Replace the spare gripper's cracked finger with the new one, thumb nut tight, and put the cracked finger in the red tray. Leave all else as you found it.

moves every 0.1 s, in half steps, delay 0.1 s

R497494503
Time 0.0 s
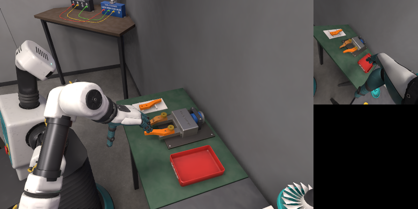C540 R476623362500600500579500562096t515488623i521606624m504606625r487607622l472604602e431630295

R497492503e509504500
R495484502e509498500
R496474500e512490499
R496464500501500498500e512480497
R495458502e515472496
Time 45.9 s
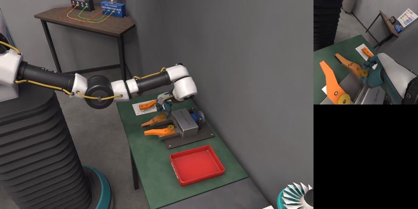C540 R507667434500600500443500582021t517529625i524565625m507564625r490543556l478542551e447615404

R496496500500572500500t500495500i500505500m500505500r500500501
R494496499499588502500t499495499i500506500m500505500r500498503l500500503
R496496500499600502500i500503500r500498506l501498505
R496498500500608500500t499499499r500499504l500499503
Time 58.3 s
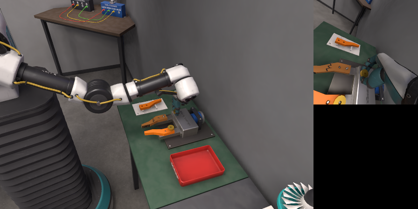C540 R522664435499600500502500600020t514529624i524563626m507565625r490543556l478542551e447616400

hold
hold
hold
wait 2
R495504502
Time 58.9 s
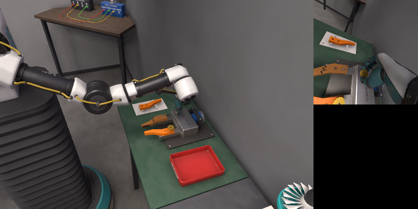C540 R524664436500600500509500600020t514529624i524563626m506565626r490543556l478542551e446617400

R495512502503500499500
R496516500
R496514498502500496500
R497506501
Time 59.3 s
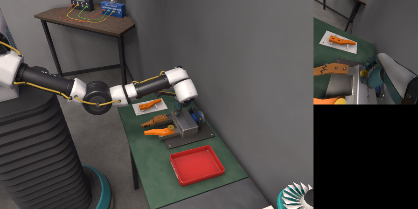C540 R524667436500600501509499600020t515529624i524563626m506565626r490543556l478542551e446617400

hold
hold
R497500501t502513497i498492498m500495498
Rt501504499i499497499m500498499
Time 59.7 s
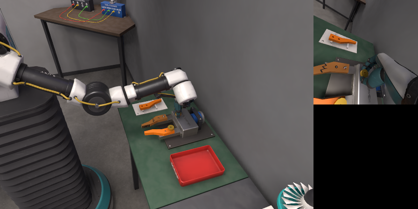C540 R524668436502600501509498600020t515529624i524563626m506564625r490543556l478542551e445618400

Rt500499500i500501500m500501500
Rt500497500i500503500m500503500
Rt500495500i500505500m500505500
Rt500490500i500512499m500510500r500498504l501498502
Rt500489500i500512499m500507500r500499504l500499503
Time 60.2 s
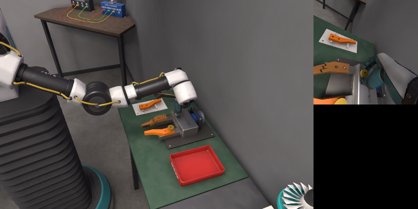C540 R524668436502600501509499600028t515526624i524568626m506569625r490543556l478542551e446618400

Rt500490500i500506500r500498507l501498505
Rt501493500i500500501l500499503
Ri500498500r500500504
R496494500i500498500r500500502l500500502
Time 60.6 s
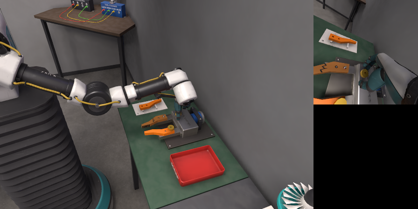C540 R524668436502600501509499600044t515516624i524576626m506574625r490540563l479540556e446618400

R496484500t500505500i500497500m500498500r500500502l501499504
R496470500t500513499i499495499m500495499r500500499l501500501
R489462499500496500500t501519497i499492498m500492497r500500497l501501498
R477462498500488500500t500500501i500502500m500502500r500500501l500500501
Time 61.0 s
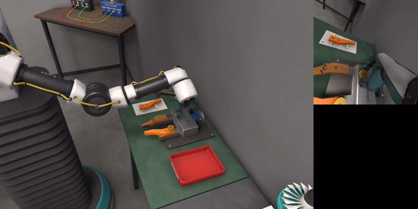C540 R524665436502600501509499600034t515523624i523571625m506571625r490540564l479539558e445618399

R452476494499474502500t499493501l500500502
R432492491499462502500
R422504488499456502500l500500501
R424510489499458502500t500499500
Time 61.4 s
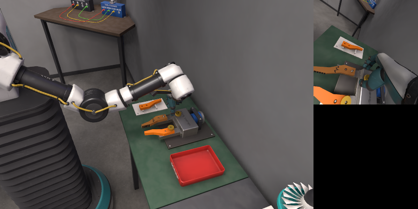C540 R514662434501600501489499599040t515520624i524574625m506574625r490540566l479539559e443623396

R438516491497466501500
R456522495497476501500
R476526500499488502500
R491530500
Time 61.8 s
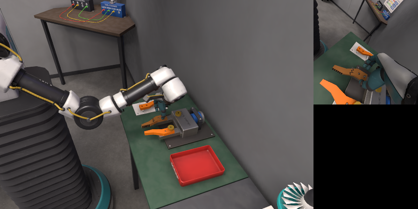C540 R503665432501600500469500595040t515519624i524574625m506574625r490540566l479539560e438629394

R497528501
R497524501
R496512500
hold
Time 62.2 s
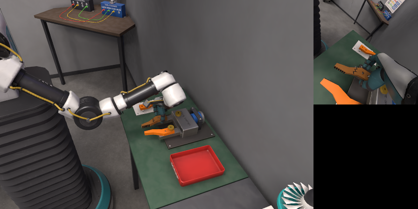C540 R503672432500600500467500595040t515519624i524574625m506574625r490540566l479539560e437630394

hold
Rt500505500i500495500m500495500
hold
Rt500505500i500495500m500495500
Rt500504500i500495500m500495500
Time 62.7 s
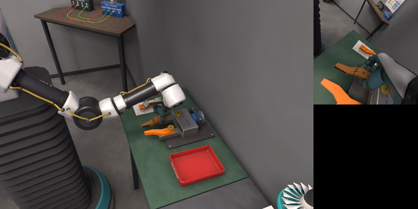C540 R502672432500600500468500595033t515523624i524571625m506570625r490540566l479539560e437630394

Rt500503500i500495500m500495500
Rt500504500i500495500m500495500
Rt500499500i500499500m501500500
Rt501508498i499497499m500497498r500500499l500500499
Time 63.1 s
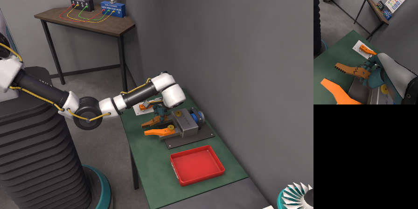C540 R502672432500600500468500595026t515525624i524566626m506566626r490540566l479539560e437630394

Rt501516496i499493498m500493497r500500497l500500497
Rt502522493i499490497m499490496l501500497
Rt502520494r500500497
R497486501t502520494i499489497m499490497r500500497l501501498
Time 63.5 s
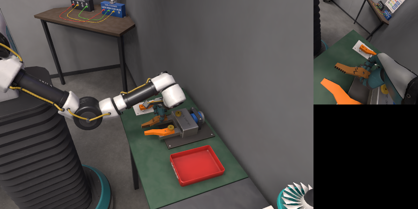C540 R502672432500600500468500595023t515527624i524565625m507565625r490540563l479539557e437630394

R497474501l500500498
R497464501m500490496r500500497l500500498
R498458499l500500498
R500452496500506500500r500501497l500501498
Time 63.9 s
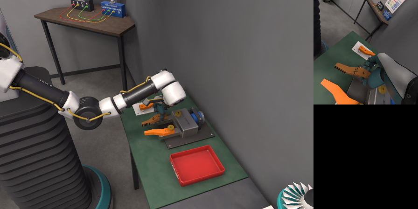C540 R502668432500600500468500595023t515527624i524565625m506565625r490540560l479540555e437630394

R503448488500518500500
R510460474500542500500
R517476459500564500500r499501498l500501498
R522490446500580500500
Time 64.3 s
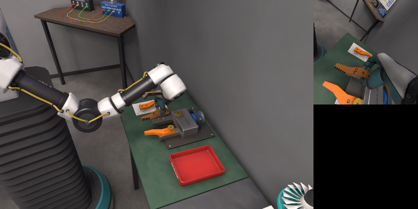C540 R503660431500600500476500597023t515527624i524565625m507565625r490541558l479540553e437630389

R524494443500586500500
R524498443500588500500
R524498443500590500500
R526498444500590500500
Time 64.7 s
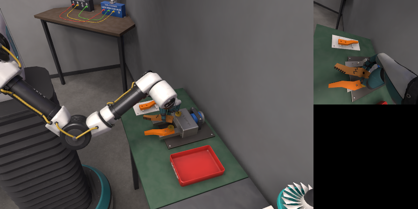C540 R508659420500600500531500595023t515527624i524565625m507565625r490542556l478541551e430635375

R527498442500592500500
R525498441498590499500
R525498441498590499500
R526498444498590499500
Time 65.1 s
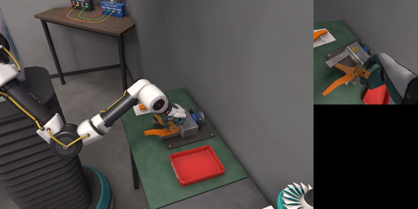C540 R515659406499600500586500551023t515527624i524565625m507565625r490542556l478541551e424639369

R526500444498592499500
R526498444498592499500
R524498443497590501500
R524498443497590501500
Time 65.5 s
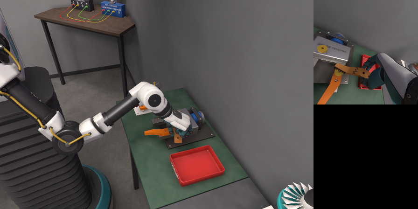C540 R521659394500600501599500489023t515527624i524565625m507565625r490542556l478541551e424640375

R525500441497590501500
R523502445497588501500
R522506448497582501500
R516522461497564501500
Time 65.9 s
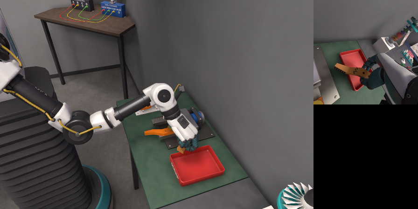C540 R526660382500600501574500433023t515527624i524565625m507565625r490542556l478541551e432635384

R511538472497546501500
R502544486500524500500
R497538497500510500500
R496522500
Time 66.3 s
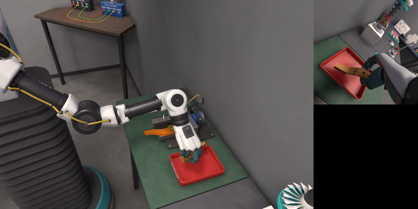C540 R530667375500600500547500412023t515527624i524565625m507565625r490542556l478541551e438630389

hold
hold
hold
R497506501
R497518503
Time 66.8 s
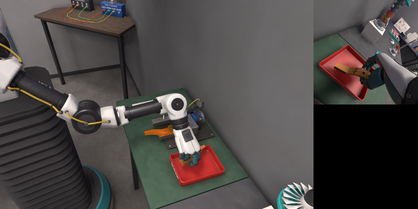C540 R529670375500600500546500411023t515527624i524565625m507565625r490542556l478541551e437630389

R497532503
R497540501t503521494r500502500
R496538500
R496528500
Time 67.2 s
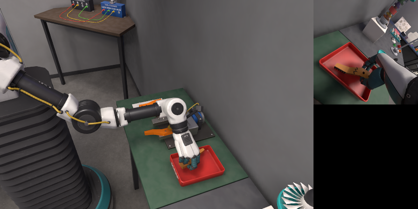C540 R530677375499600500546500411023t515527624i524565625m507565625r490542556l478541551e437630390

R497518501
R497512501
R497504501
hold
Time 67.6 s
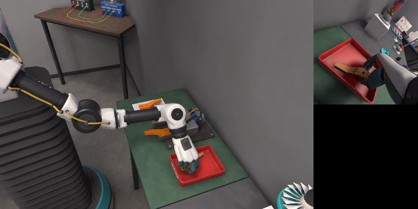C540 R529682375500600500546500411023t516527624i524565625m507565625r490543556l478541551e437631391

hold
Rt502516496i498492498m499493498
Rt500505499i499497499m500498499
Rt500499500i500501500m500501500
R497496501t500497500i501503500m500503500
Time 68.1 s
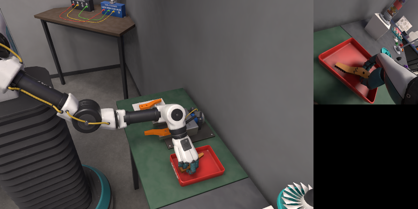C540 R529682375500600500546500411024t516527624i523565625m506565625r490543556l478541551e437631391

Rt500495500i501505500m500505500
Rt500493500i500508500m500508500r500498503l500500503
Rt500496500i500506500m500506500r500499503l500499503
Ri499503500m500503500r500499505l501498506
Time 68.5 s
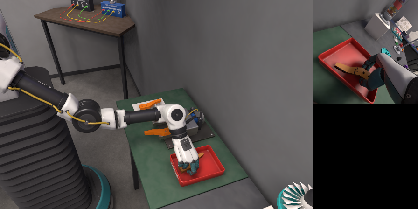C540 R529682375500600500546500411035t516521624i524571626m507571625r490543557l478541552e437631391

R497494501r500499503l500499504
R497480501r500497504l500500503
R497462501r500498504l500500502
R496436500
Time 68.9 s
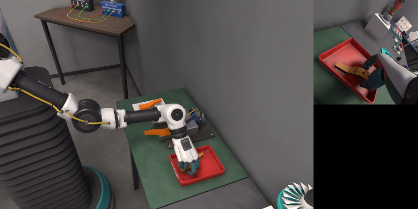C540 R529682375500600500546500411040t515519624i524574626m507574625r490541562l478540557e437631391

R495418502500498500500
R493414510500490500500r500501501l501500501
R488426521500480500500
R476446542500460500500
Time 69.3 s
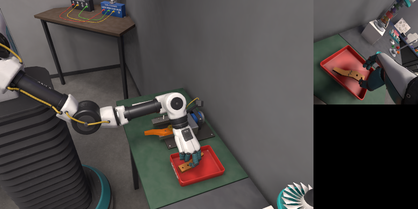C540 R529667376500600500548500412040t515519624i523574626m507574625r490540565l478540559e437631389

R465466563500438500500
R455484583500420500500
R450492594500410500500
R448496599502404501500
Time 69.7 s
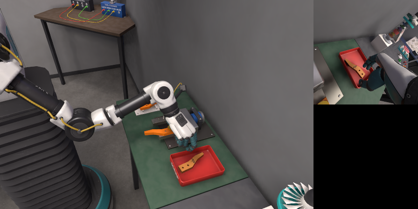C540 R523660387500600500578500438040t515519624i523574626m507574625r490540566l479540559e429638386

R451498598502404501500
R451498598502404501500
R451498598502404501500
R450498600502404501500
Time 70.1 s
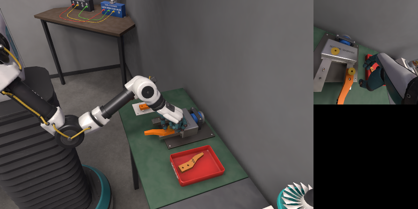C540 R514660405500600500600500492040t515519624i523574626m507574625r490540566l479540559e419645385

R450498600502404501500
R450498600502404501500
R451496598502404501500
R450498600501404503500
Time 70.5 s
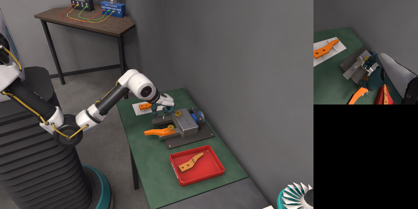C540 R503660427500600499578500563040t515519624i523574626m507574625r490540566l479540559e418646388

R451498598501404503500
R450498600502404501500
R451498598502406501500
R455504589501416503500
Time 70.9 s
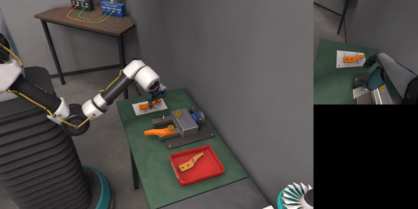C540 R493660447501600499521501598040t515519624i523574626m507574625r490540566l479540559e422642400

R461516575501428503500
R473534549502452501500
R483546527500472500500
R491548509500488500500
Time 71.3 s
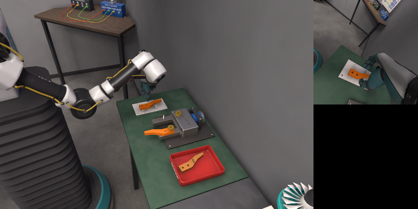C540 R486664462500600500471500596040t515519624i523574626m507574625r490540566l479540559e425636414

R495538502
R497520501
R497506501
hold
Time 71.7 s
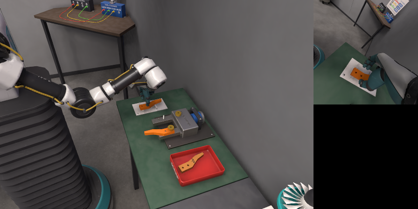C540 R485672463500600500466500594040t515519624i523574626m507574625r490540566l479540559e424636415

hold
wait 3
R498506499
R498516499
R497524501
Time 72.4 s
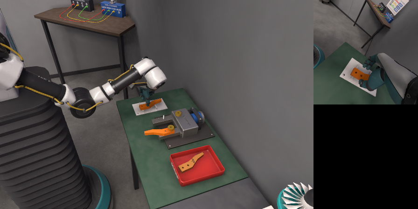C540 R485673463500600500466500594040t515519624i523574626m507574625r490540566l479540559e424636415

R497524501
R497522501
R496518500
hold
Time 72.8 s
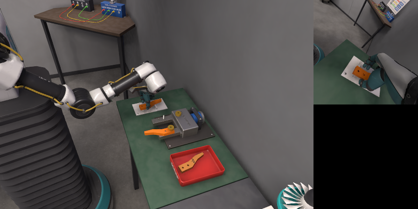C540 R485679463500600500466500594040t515519624i523574626m507574625r490540566l479540559e423637415

R497500501
hold
hold
Rt500505500i500495500m500495500
hold
